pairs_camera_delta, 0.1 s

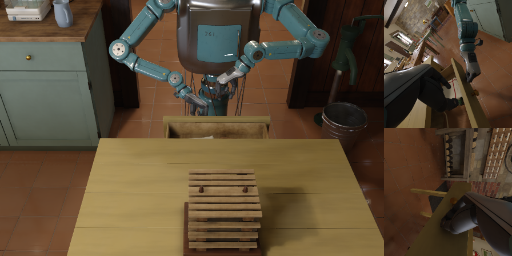R 32 -17 1732, -1 99 -13, 100 1 0, 0, tips 16 39 124, 18 49 125, 6 44 68. L 138 -129 1628, 0 82 57, 97 -14 20, 17, tips 15 -24 124, 16 -69 125, 6 -44 74. Base. Camera 1779, 0 -78 -62

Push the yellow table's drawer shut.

R: position x=-1 y=+12 z=-13 rotation rx=-1.0 ry=+0.0 rz=+0.0 grip=+1 thumb thumb_x=+0 thumb_y=+13 thumb_z=-5 index index_x=+1 index_y=-10 index_z=-4 middle middle_x=+0 middle_y=+0 middle_z=-3 | L: position x=+0 y=+0 z=+0 grip=-1 thumb thumb_x=+0 thumb_y=+0 thumb_z=+0 index index_x=+0 index_y=+0 index_z=+0 middle middle_x=+0 middle_y=+0 middle_z=+0 | base forward=+0 left=+0 turn_left=+0.0
